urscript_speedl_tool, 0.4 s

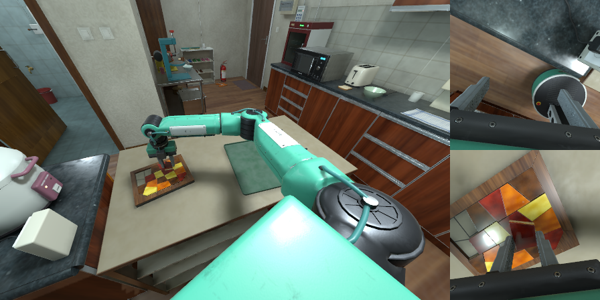R -265 524 475, 0 100 0, 98 0 19, 35. L -637 372 -14, 0 100 0, 79 0 61, 110. Base. Head -37 42. Camera 1429, 0 67 74, 100 0 0

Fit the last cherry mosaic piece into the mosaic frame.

speedl(in_tool([-0.052, -0.219, 0.019, 0.00, -0.01, -0.49]), a=5) # right
rq_move(255) # right
speedl(in_tool([0.000, 0.000, 0.000, 0.00, 0.00, 0.00]), a=5) # left
rq_move(0) # left
set_base([0.000, 0.000, 0.000])
set_head([0.00, 0.00])
